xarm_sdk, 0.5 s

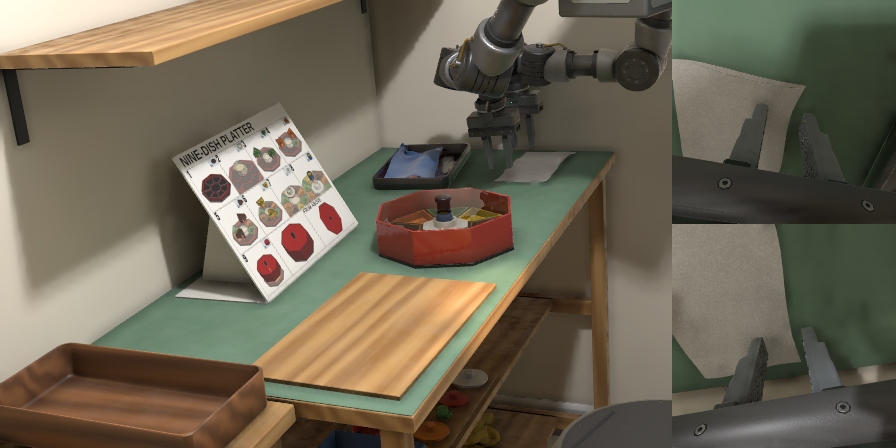R 483 -236 39, -6 -5 -100, 96 26 -8, 33. L 434 -61 39, -5 -12 -99, 96 26 -8, 30. Base. Camera -870 1877 695, 65 -69 -31, -74 -66 -10
right.set_servo_cartesian([483.4, -236.1, 38.7, -175.7, 1.8, 105.3])
right.set_gripper_position(252)
left.set_servo_cartesian([433.8, -61.4, 38.6, -175.5, 6.0, 105.3])
left.set_gripper_position(234)
base.move(0.0, 0.0, 0.0)

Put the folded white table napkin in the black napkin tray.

right.set_servo_cartesian([482.9, -236.0, 33.5, -175.7, 1.8, 105.3])
left.set_servo_cartesian([433.5, -60.7, 33.2, -175.7, 6.0, 105.4])
base.move(-0.1, 0.0, 0.0)
